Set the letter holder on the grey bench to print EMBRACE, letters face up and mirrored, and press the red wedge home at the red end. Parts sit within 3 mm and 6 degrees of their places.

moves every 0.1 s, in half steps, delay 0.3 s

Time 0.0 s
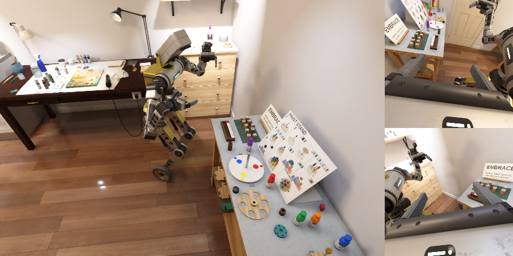C540 R493665514562518576577504436110e430716495 L530670630499540409400500501110e516713706

hold
R500496500 L500496500
R500484500e500484500 L500484500e500484500
R500466500e500466500 L500468500e500468500
R500454500e499454498 L500454500e503454501
R500448500e501450496 L500448500e506448505
R500450500e501452496 L500450500e503450503
R500458500e500458500 L500458500e500458500
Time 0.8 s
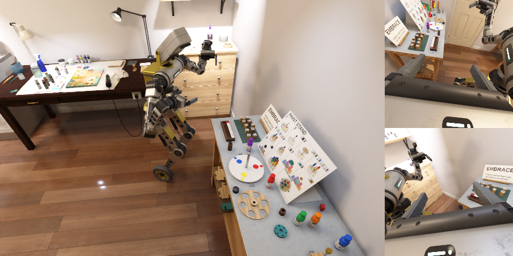C540 R493659514562518576577504436110e430713495 L529665630499541409400500501110e516710706

R500460500e501460502 L500460500e500460500
R500460500e501460502 L500460500e500460500
R500460500e500460500 L500460500e500460500
R500462500e500462500 L500460500e499462498
R500468500e500466506 L500468500e494470495
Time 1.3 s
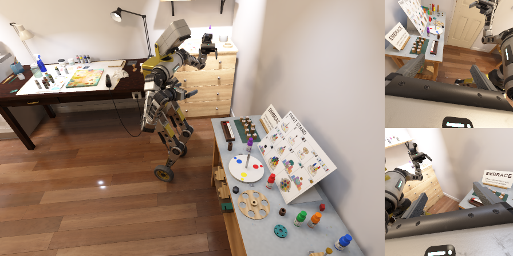C540 R493647514562518576577504436110e430700494 L530652630499541409400500501110e517697707

R500484500e499480509 L500484500e492484494
R500496500
L500500500
hold
hold
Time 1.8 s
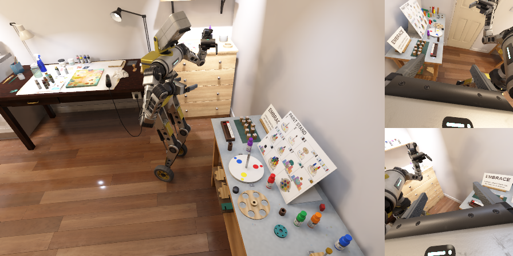C540 R493640514562518576577504436110e430691495 L529645630499541409400500501110e516688706

hold
B500500497
B500500490
B500500481
B500500472
R497500499 L499500498 B500500464
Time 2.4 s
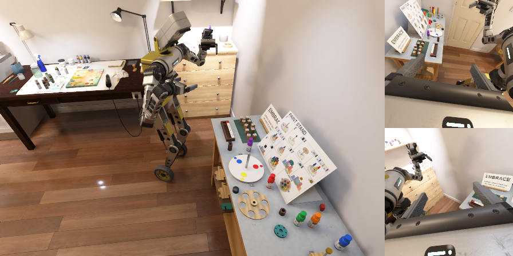C540 R493640513563518576577504436110e429691495 L530645629499540409400500501110e517688705

B500500455
B500500448
B500500441
B500500435
B500500429
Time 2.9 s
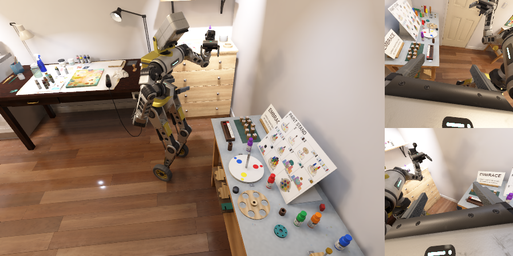C540 R481640509571518568569503428110e417691497 L531645620489540409401500512110e526688697

L499500498 B500500425
B500500421
R498500501 B500500419
B500500417
B500500417
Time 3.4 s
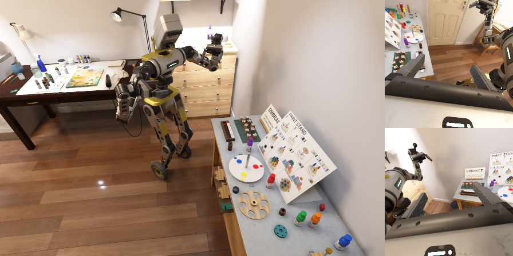C540 R452640502587518546547504412110e384691511 L530645595464540416408500539110e548688668

B500500417
B500500419
B500500421
B500500425
B500500429
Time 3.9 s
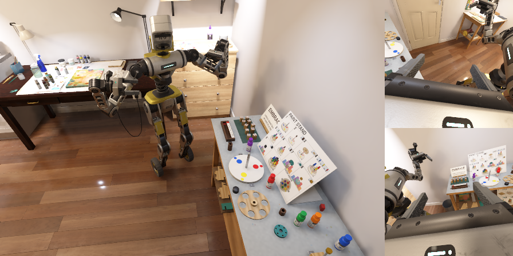C540 R421640505596518521520504402110e361692529 L522645572443541429422500563110e559688641

B500500435
R502500499 B500500441
B500500448
L502498499 B500500455
B500500463
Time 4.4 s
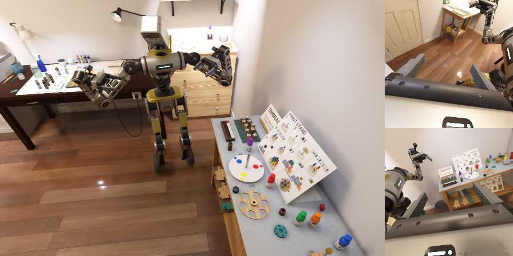C540 R393640515598518494493504400110e342692555 L509645552425541447442500582110e563688608

L503500501 B500500471
B500500480
R502500499 B500500490
hold
hold
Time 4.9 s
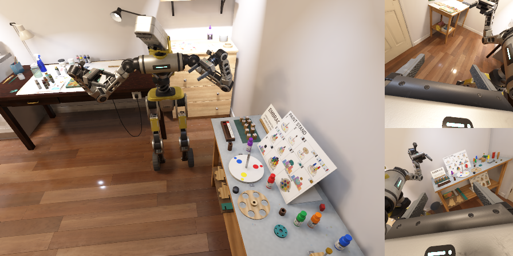C540 R379640524596518479478504403110e334691572 L499645543418541460456500590110e561688590

hold
hold
hold
Le512490519
Le523478539
Le525472545
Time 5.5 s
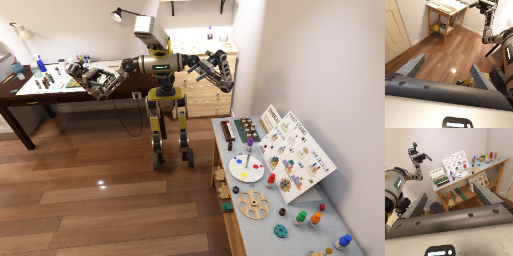C540 R378640525596518477476504403110e333691573 L498645542417541461457500590110e561688588

Le522472543
L502504499501500497460e520474538
L515518500504500492460e510486526
L531534499507500487460e500498519
L551554494510500480480e498504521
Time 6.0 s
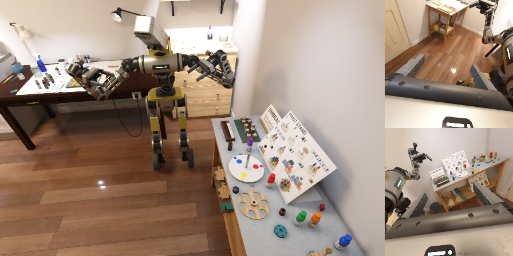C540 R378640525596518477476504403110e333691574 L498645542417541461457500590110e566683596

L569570493512500473500e500500527
L586582494515500468500e501500529
L597586495516500465500
L603586495516500465500e505484534
L606582496516500465500e505484528
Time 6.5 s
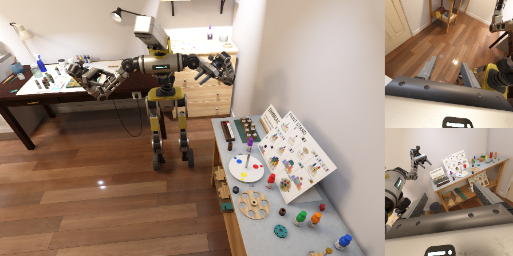C540 R378640525596518477476504403110e333692574 L508656541424555464457500590052e567682603

L607580500516500465500
L608576502515500468500
L613568500514498470500
L618558496512498473500
L623548492509500476500
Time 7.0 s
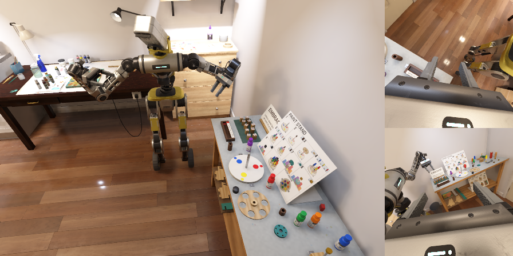C540 R378640525596518477476504403110e334691574 L538680540447581476457499591052e567680611

L625540490508500479500
L626534487509500481500
L622528487507500483500
L607522487504498486500
L591518488503498489500
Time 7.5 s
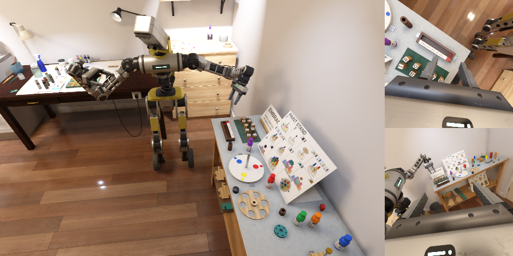C540 R378640525596518477476504403110e334691574 L570694539465592484457499590052e571671610

L578514488501500491500
L560508490501500491500
L542504495e506456486
L533504498499498496500e502488487
L530504497499498496500e500512481
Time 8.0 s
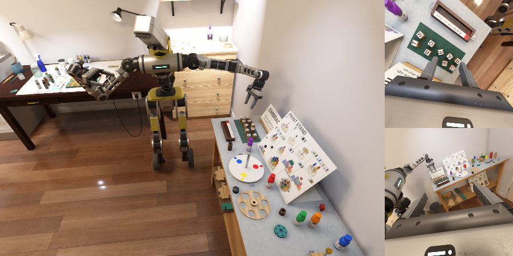C540 R378640525596518477476504403110e334691574 L593699536473596488457499590052e574658605

L528504495501500497500e498520473
L528506495501500497500e497528470
L528504495501500497500e493530471
L526504496501500497500e494524468
L526504496501500497500e494518466
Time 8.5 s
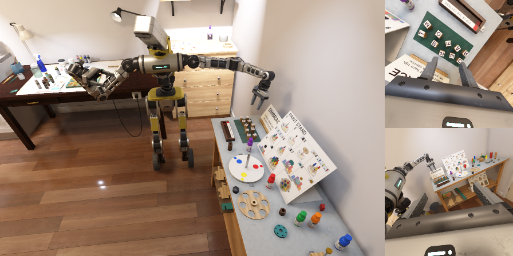C540 R378640525596518477476504403110e333691574 L602700535476597489457500590052e575655601

L529506497501500496500e494514468
L529506497501500496500e494510468
L529506497e493504464
L529506497503500497500e492498461
L529506497503500495500e492496463
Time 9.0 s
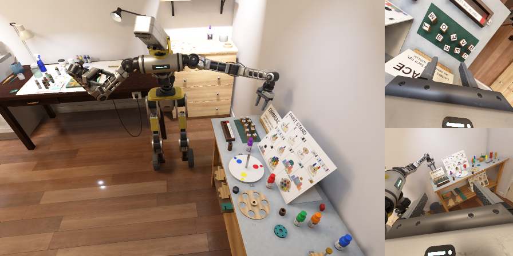C540 R378640525596518477476504403110e333691574 L610702534479597489457500590052e573661592

L530506497e491488459
L530506497501500497500e487476454
L532508494501498497500e484458442
L529508497503500495500e486452448
L520514504505500488500e499500492
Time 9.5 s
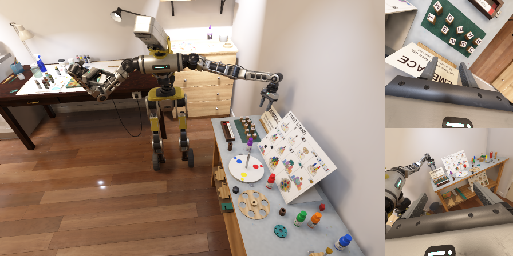C540 R378640525596518477476504403110e333692573 L618703534481598491457500590052e570658579

L513526508508500485500e507538536
L506532513508498485500e511546555
L482522510505500490500e514538571
L463508510502500493500e518516584
L453508511501500496500e519496580
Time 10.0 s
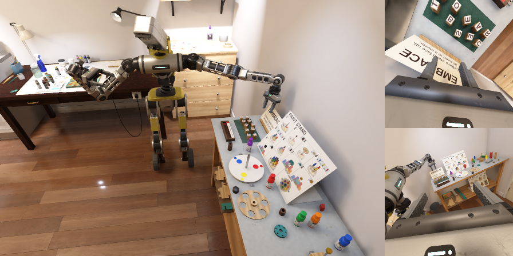C540 R378640525596518477476504403110e333692573 L624707534488599495457500590052e569657576

L453508511501500497500e513476569
L451508509501500497500e512460559
L437510514501500496500
L424516518503500495500
L433518515503500497500
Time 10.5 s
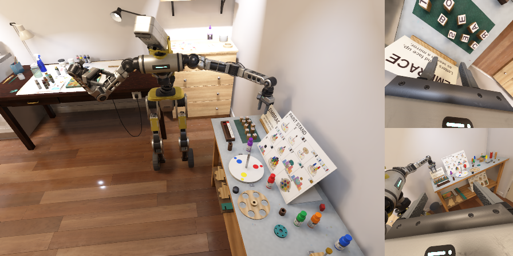C540 R378640525596518477476504403110e333691573 L615711537496600498457500590052e574660595

L457518509
L483512505500500500500
L496504501
hold
hold
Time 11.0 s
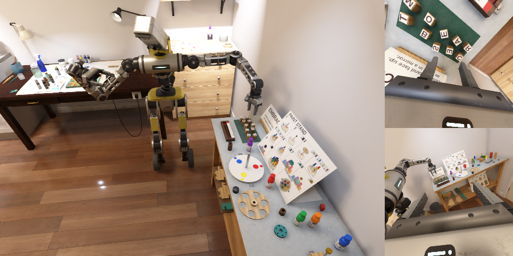C540 R378640525596518477476504403110e333692573 L599715540500600500457500590052e575643606

hold
hold
L500514500500500500479
L499534498
L501556497
L501570497
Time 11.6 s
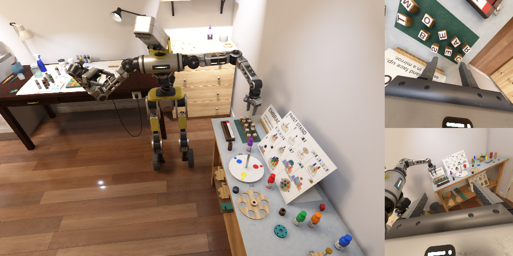C540 R378640525596518477476504403110e333692573 L599716540500600500457500590052e575643606

L499566498
L499554498
L500540500
L500530500
L500520500
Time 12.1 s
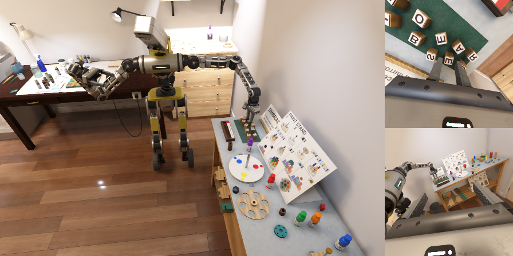C540 R378640525596518477476504403110e333692573 L599731540500600500457500590031e575652604

L500514500500500500481
hold
hold
hold
L500498500
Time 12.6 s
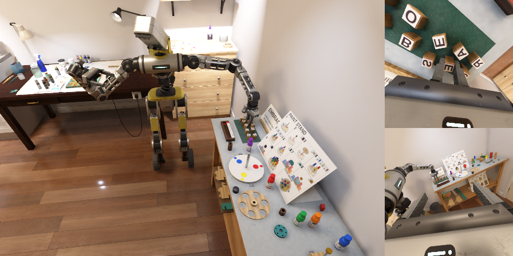C540 R378640525596518477476504403110e333692573 L599737540500600500457500590021e575657603

L500484500
L499462498500498500500
L488442487500490500500
L471436474500480500500
L448454454500462500500
L430476438500444500500
L421494430500430500500
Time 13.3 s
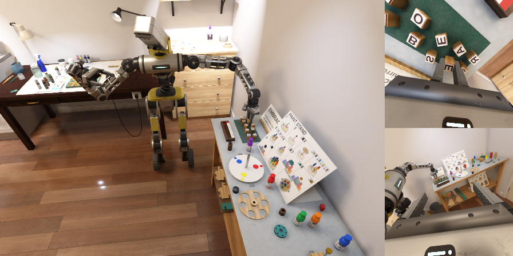C540 R378640525596518477476504403110e333692573 L598730539500600500454500589021e575653604

L421500429500422500500
L421502429500420500500
L421502429500422500500
L421504429500426500500
L424512432500436500500
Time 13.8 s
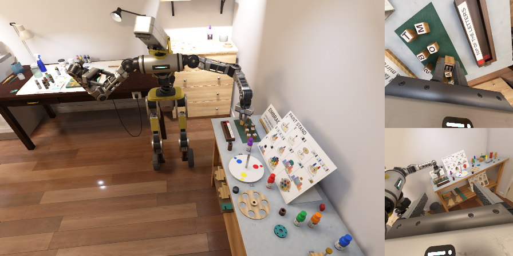C540 R378640525596518477476504403110e333692573 L580724523500600500416500554021e573665595

L441524447500454500500
L464534467499474498500
L484532484
L496522495498498501500
L500512500
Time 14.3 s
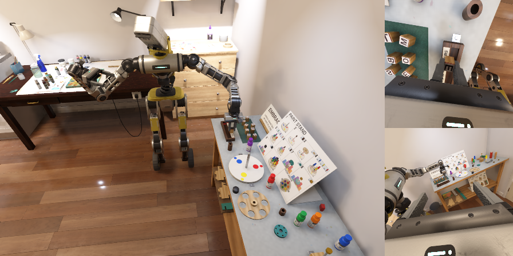C540 R378640525596518477476504403110e333692573 L560726506500600500400500497021e564678577

hold
hold
hold
hold
L499502498
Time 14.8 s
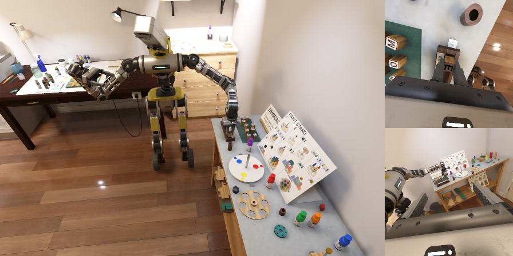C540 R378640525596518477476504403110e333692573 L558731504500600500400500492021e562680576

L499504496
L497508497
L499510498
L500510500
L502510499
L500510500
L500510500
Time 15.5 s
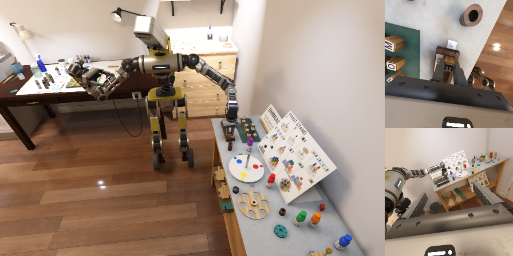C540 R378640525596518477476504403110e333692573 L558733503500600500400500492021e561681576

L500510500
L502508499
hold
hold
hold
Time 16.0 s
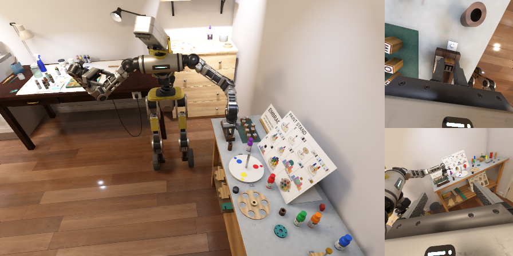C540 R378640525596518477476504403110e333692573 L558736503500600500400500492021e561682576

L500502500500500500510
hold
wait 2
L499490498
L499474498
L508454499496502499500
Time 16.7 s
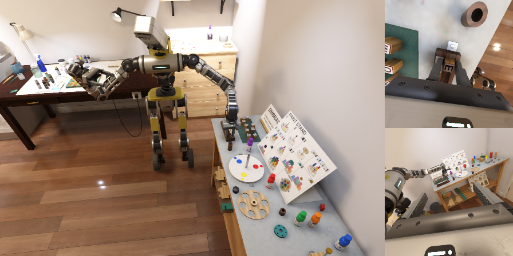C540 R378640525596518477476504403110e333692573 L558736503500600500400500492031e561682575

L521438500487506500500
L538442501479510498497
L552462500475514500500
L561482500471516501500
L563494499469516501500
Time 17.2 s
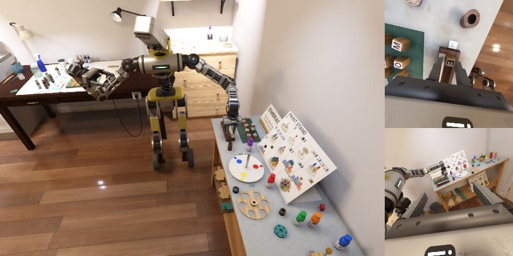C540 R378640525596518477476504403110e333692573 L560727503500600495400500494031e563679577

L563498499469518501500
L563500499471518503500
L563508499471516503500
L561516500471514503500e503502529
L551524501478512503500
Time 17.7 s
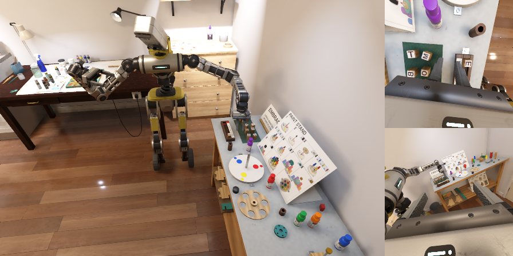C540 R378640525596518477476504403110e333692573 L575722503497595470400500509028e570671591

L532530500484508503500
L513524500490504501500
L503512501
L500502500
hold
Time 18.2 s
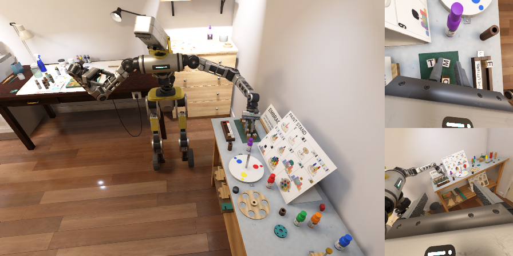C540 R378640525596518477476504403110e333692573 L589726502489586451402500521028e571672597

hold
L500502500
L500506500
L502512499
L502512499500502500500
L500512500
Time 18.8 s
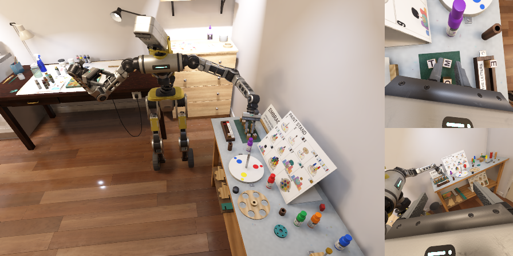C540 R378640525596518477476504403110e333692573 L590728503489585449402500521028e570673598

L498512501
L500512500
L500512500
L500512500
L500512500
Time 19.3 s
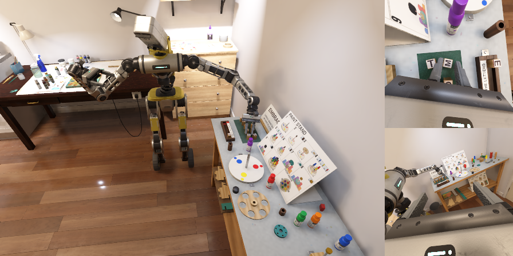C540 R378640525596518477476504403110e333692573 L590731503489585449402500522028e570675597

L500512500
L500510500
L500510500
L500510500
hold
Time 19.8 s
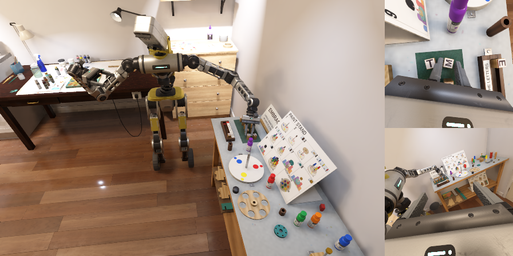C540 R378640525596518477476504403110e333692573 L590735502489585449402500522028e569676597

hold
L502500499500500500484
hold
hold
hold
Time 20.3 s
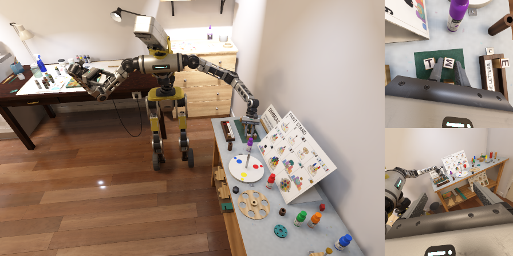C540 R378640525596518477476504403110e333692573 L590736502489585449402500522024e569677596

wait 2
L498482501
L498462501
L492438502500496500500
L480426504501494502500
L455436510500488500500
L428458519500480500500
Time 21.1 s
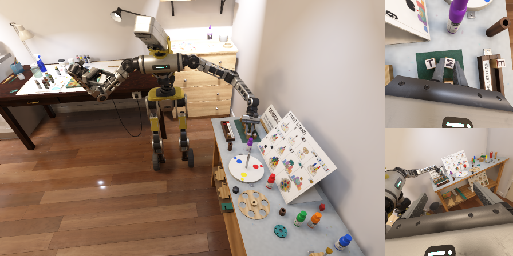C540 R378640525596518477476504403110e333692573 L590732502489585449402500522021e570675597

L409480523500476500500
L402496523501476502500
L402516521501476504500
L412530520501478502500
L442540510499484503500
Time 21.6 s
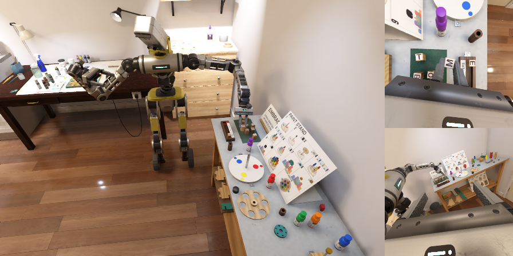C540 R378640525596518477476504403110e333692573 L576719506497585448400501508021e575656605

L475544500
L493538498500496500500
L499524498
hold
hold
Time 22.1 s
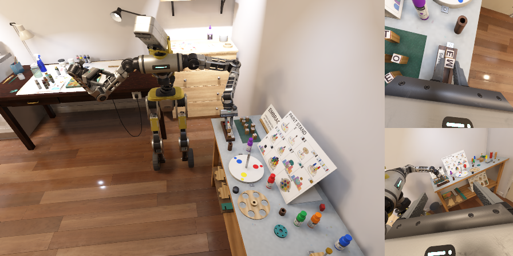C540 R378640525596518477476504403110e333692573 L558727510503585448400500493021e574662606

L500500500
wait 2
L501502497500502500500
L501506496
L501508497
L502510499
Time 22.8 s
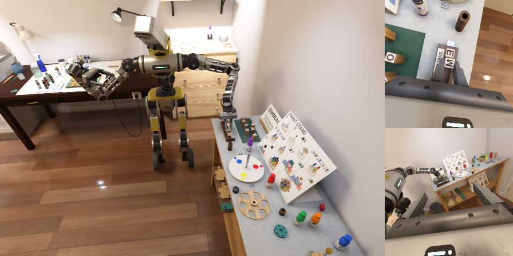C540 R378640525596518477476504403110e333692573 L557730509504585448400500492021e573665606

L500510500
L499510498
L499510498
L499512498
L499510498
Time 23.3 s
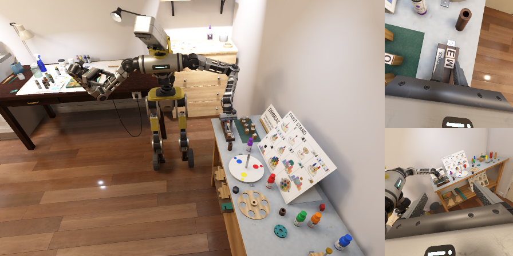C540 R378640525596518477476504403110e333692573 L558732509504585448400500492021e572668606

L502508499
L502504499
L500502500
hold
hold
